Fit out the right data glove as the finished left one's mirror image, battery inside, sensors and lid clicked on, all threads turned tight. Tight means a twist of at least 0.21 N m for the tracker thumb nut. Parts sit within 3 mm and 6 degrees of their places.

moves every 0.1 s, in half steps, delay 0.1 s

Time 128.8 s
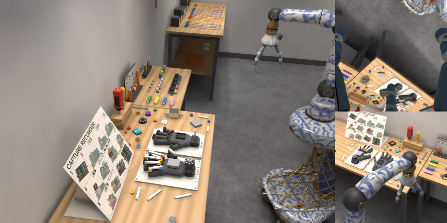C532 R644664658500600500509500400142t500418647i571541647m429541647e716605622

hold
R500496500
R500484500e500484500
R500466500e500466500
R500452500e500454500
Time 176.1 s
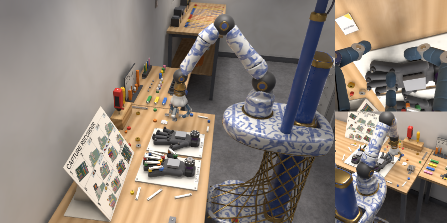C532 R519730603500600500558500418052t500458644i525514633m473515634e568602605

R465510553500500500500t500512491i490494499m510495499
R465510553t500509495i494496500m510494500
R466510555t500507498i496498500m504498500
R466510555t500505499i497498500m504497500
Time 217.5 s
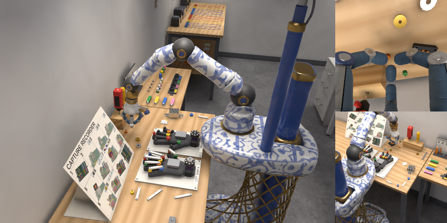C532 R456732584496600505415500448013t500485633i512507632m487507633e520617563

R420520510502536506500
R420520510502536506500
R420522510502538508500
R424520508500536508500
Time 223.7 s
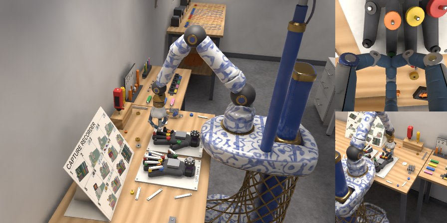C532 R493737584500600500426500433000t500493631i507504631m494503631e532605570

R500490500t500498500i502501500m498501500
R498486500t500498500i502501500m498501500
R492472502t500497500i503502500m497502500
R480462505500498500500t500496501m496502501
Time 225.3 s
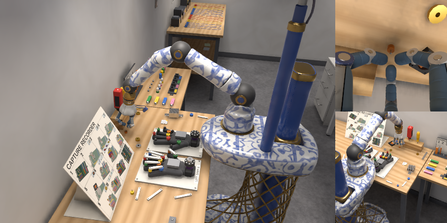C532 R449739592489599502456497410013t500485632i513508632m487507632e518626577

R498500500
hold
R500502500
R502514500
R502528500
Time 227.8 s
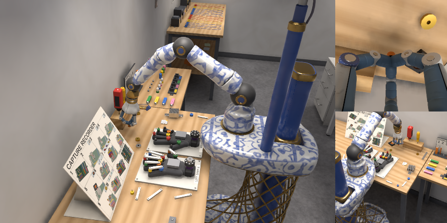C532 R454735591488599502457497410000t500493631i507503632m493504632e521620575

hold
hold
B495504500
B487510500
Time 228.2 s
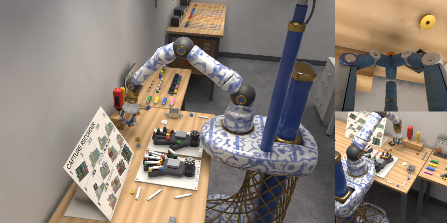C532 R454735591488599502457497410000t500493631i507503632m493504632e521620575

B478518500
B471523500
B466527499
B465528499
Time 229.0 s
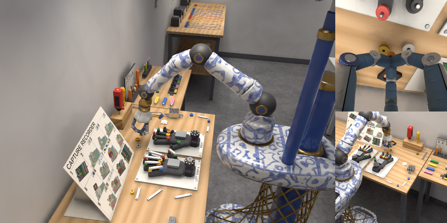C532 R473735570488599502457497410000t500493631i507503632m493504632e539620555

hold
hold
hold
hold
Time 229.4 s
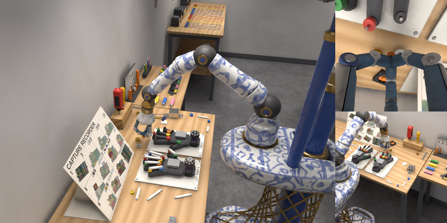C532 R475735567489599502457497410000t500493631i507503632m493504632e542620552

hold
hold
R512486496500498498500
R528476489500494498500
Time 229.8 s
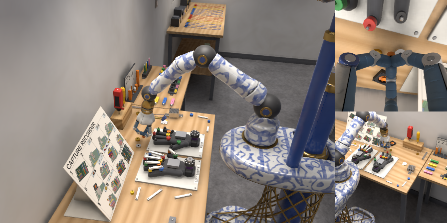C532 R475735567489599502457497410000t500493631i507503632m493504632e542620552

R555476476500488496500
R577486466500482492500
R593490459500480490500
R599490457500478488500t500509493i485494487m514492488
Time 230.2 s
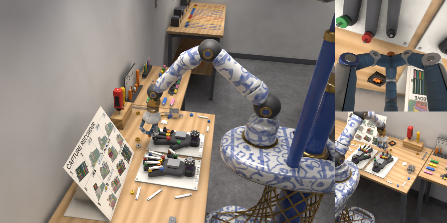C532 R485731563491600501464498407000t500493631i507503632m493504632e547612550

R599490457500478488500t500511492i483493485m515491486
R591492461498480488500t500512491i482492483m517490484
R567502472498486492500
R542510483498490494500
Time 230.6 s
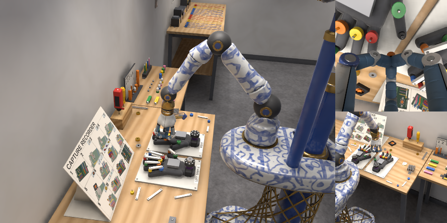C532 R505730554498600500478500402000t500493631i506503632m493504632e555602547

R518510492
R506504498
hold
R500500500
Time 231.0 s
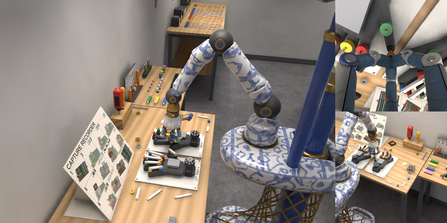C532 R511731552500600500482500402000t500493631i506503632m493504632e556601547

R500502500
R498508500
R498516500
R498518500
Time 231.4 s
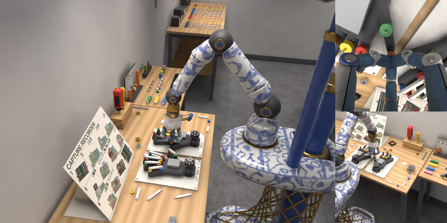C532 R511732552500600499482499402000t500493631i506503632m493504632e556602547

R500518500
R500516500
R500516500
R500520500
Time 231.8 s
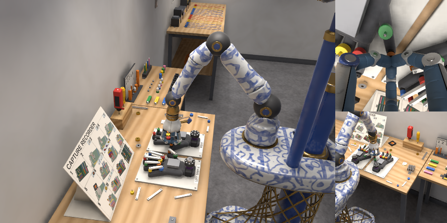C532 R511736552500600499482499402000t500493631i506503632m493504632e553604548

R502524500
Ri483490484
hold
hold
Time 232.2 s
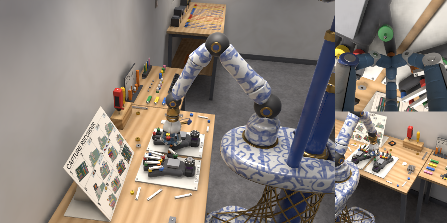C532 R511737552500600499482499402000t500493630i507504631m493504631e552605548

R502518500
R502516500t500509495i487492490m513492490
R500508500t500503498i495497497m505497497
R500500500t500499500i500500501m500500501
R500496500i501501500m499501500
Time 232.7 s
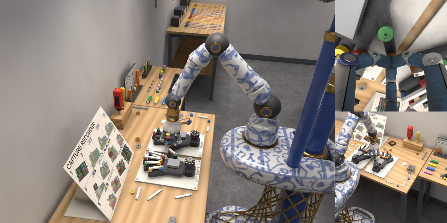C532 R511737552500600499482499402000t500492630i507503631m493504631e552605548

R500494500t500498500i502501500m498501500
R500492500t500498500m498501500
R502486502t500496500i503502500m497502500
R506468506i503502500
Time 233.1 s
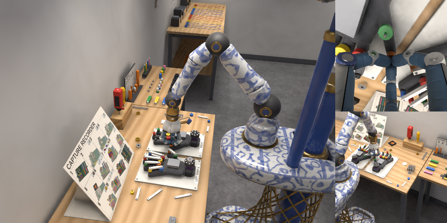C532 R511736552500600499482499402004t500490630i509505631m491505631e553605548

R512454516t500497502i503502501m497502501
R531456539502502500500t500498502i503502501
R550468563m498501501
R562480578500504500500t500499501
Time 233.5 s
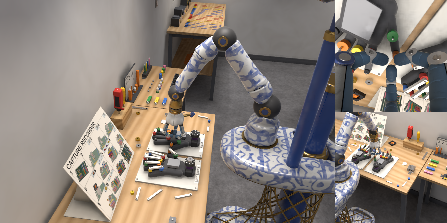C532 R515728558500600500482500402012t500486632i512507632m488507632e560599549

R566488584
R566498584
R566508582500504498500
R566516582e523506539
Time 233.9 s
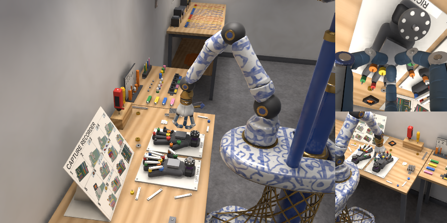C532 R528726575500600500480500402013t500486633i513507632m487507632e569596557

R566522582500504500500
R566524580
R564524580502504500500
R564522580
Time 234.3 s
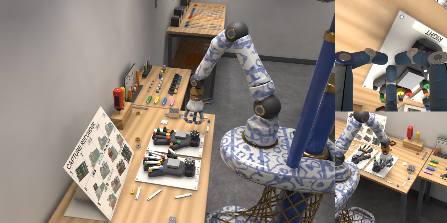C532 R542731592500600499477499403013t500486633i513507632m487507632e575598567

R564522582
R566524582500502498500
R564524580500504498500
R560522576502504500500
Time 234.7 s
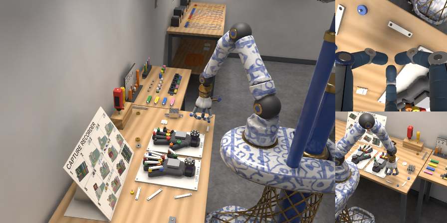C532 R555735609500600499475499403013t500486633i513507632m487507632e582602578

R556518570502504500500
R546514555
R531510539
R515506520
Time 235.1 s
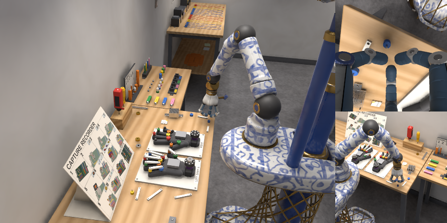C532 R566739623500600499473499404013t500486633i513507632m487507632e589607587

hold
hold
hold
R500508500
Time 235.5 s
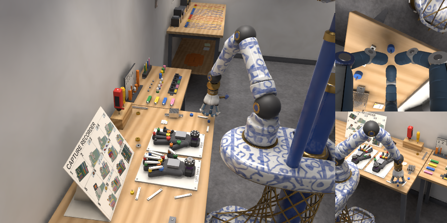C532 R567740624500600500473500404013t500486633i513507632m487507632e590608588

R498516500
R498518498
R498518500
R500524500
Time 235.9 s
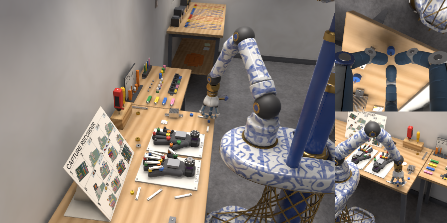C532 R567743624500600500473500404013t500486633i513507632m487507632e589610589

R500528500t500503500i498499500m502499500
R500522500t500505500i496498500m504498500
R500512500t500505500
R500506500t500505500i496498500m504498500
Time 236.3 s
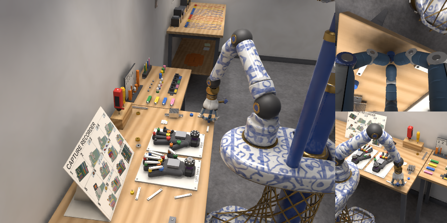C532 R567747624500600500473500404008t500489633i511506632m489506632e588613592

Rt500505500i496498500m504498500
Rt500505500i496498500m504498500
Rt500500499i500499500m500499500
Rt500505496i493496494m507496494
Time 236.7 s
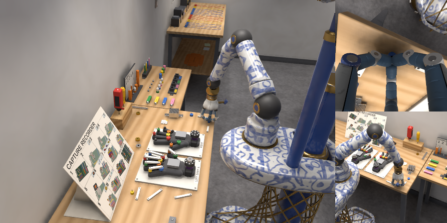C532 R567748624500600500473500404001t500494633i508505633m492505633e587614592

Rt500510491i486492487m514492487
R498498498t500514489i482490483m518490483
R492486492m516491485
R478472483
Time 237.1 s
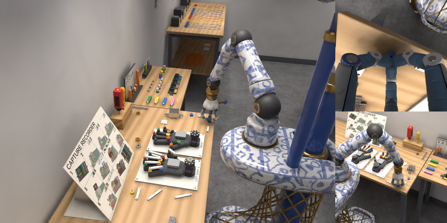C532 R566748624500600500473500404000t500494632i507505632m494504631e587614592

R453466465
R433468448500502500500t500512490
R420470438e449474449
R414468436e449476447
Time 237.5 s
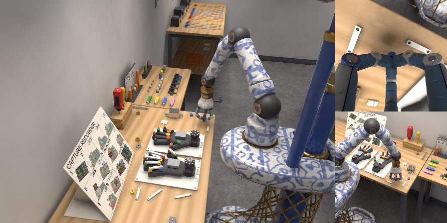C532 R556741616500600500472500404000t500494632i507505632m494504631e583609586

R414468434e455480449
R414468434e459482449
R414468434498502500500
R414470436
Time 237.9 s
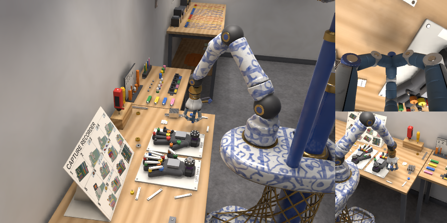C532 R538734602501600500472500404000t500494632i507505632m494504631e573604574

R414472436500502502500
R414474434
R412478432500502500500
R412486432
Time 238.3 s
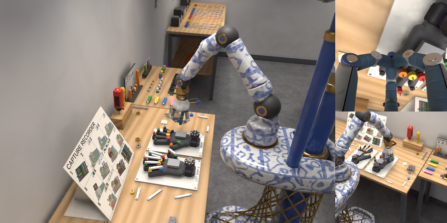C532 R520729588500600500471500404000t500494632i507505632m494504631e565602565

R412496434
R412504434
R416510436498502502500
R422516442
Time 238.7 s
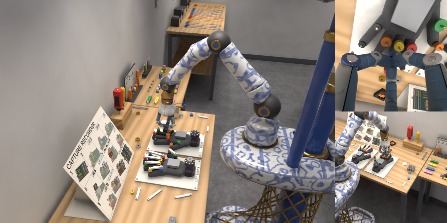C532 R502728574501600500470500405000t500494632i507505632m494504631e556606557

R441516456
R459514467
R480508483
hold
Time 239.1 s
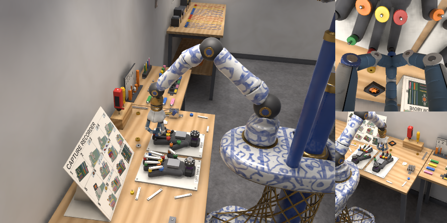C532 R491731565501600500469500405000t500494632i507505632m494504631e548612552

hold
hold
Ri483489483m516492486
hold
R500508502
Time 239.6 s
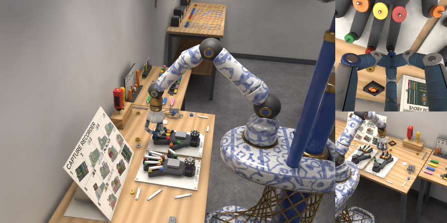C532 R491731565500600499469500405000t500494632i507505632m494504631e548612552

R498516502
R498518502502500500500
R498516502
R500514500
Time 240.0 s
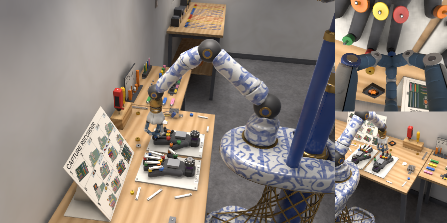C532 R490734565500600500469500405000t500494632i507505632m494504631e546614552

R500516500
R502520500
R502522500
R502522500
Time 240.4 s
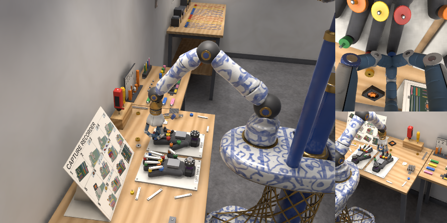C532 R490737565500600500469500405000t500494632i507505631m494504631e545616553

Ri483490485m516490485
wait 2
R500508500t500507496i491495494m509495494
R500500500t500500501i499500500m501500500
R500496500t500499500i501500500m499500500
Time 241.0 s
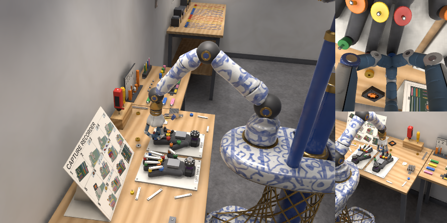C532 R490737566500600500469500405000t500494631i508504631m493504630e545616553

R500494500t500498500i501501500m499501500
R500492500t500498499i502501499m498501499
R502488502t500497499i502501499
R510478516500504500500t500496500i503502500m497502500
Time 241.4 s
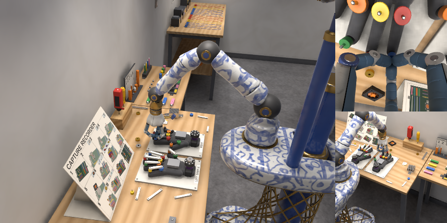C532 R490736566500600500469500405003t500492631i509505631m492505631e545615553

R525470533500506500500t500495501i502501501m497502501
R544472561500510500500i502501502m497501502
R558482580500514500500t500497501
R565492592498516500500m498500501
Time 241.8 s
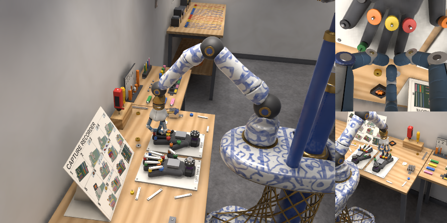C532 R495731572500600500466500406010t500487632i512507631m489507631e550611555

R565498594498518498500
R565506594500518498500e527498539
R565512592502518500500
R567516592502518500500
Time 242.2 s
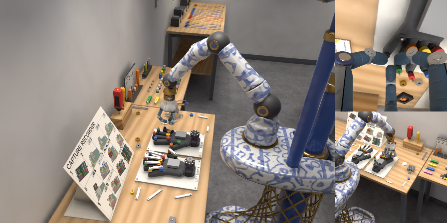C532 R508731592500600499454500411013t500485632i512507632m487507632e557609565

R567516592500518500500
R565516592500518500500
R565518592500518500500
R565518592500516500500
